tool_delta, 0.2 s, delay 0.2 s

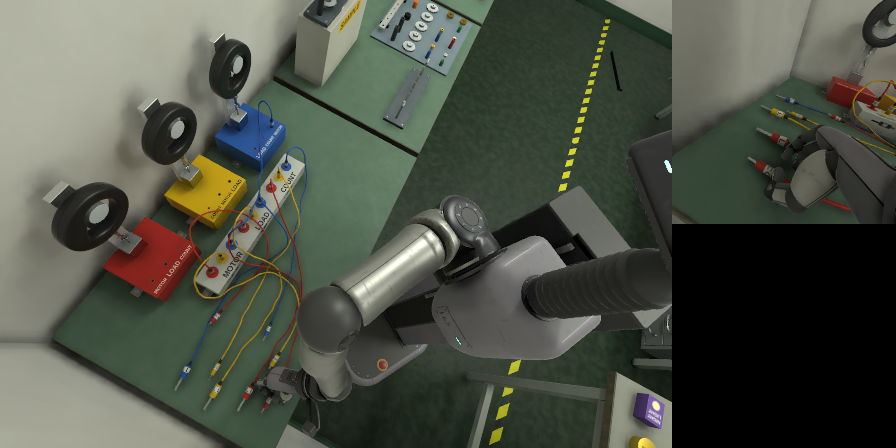R -11 878 -106, -27 85 -45, -86 0 50, 6, tips 15 27 89, 15 53 90, 5 37 61, -9 34 55. Base. Camera 891, 16 92 36, 99 -17 0

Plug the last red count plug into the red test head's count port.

R499498519498500502504t500497501i500502501m500500501r500500501 B500500500
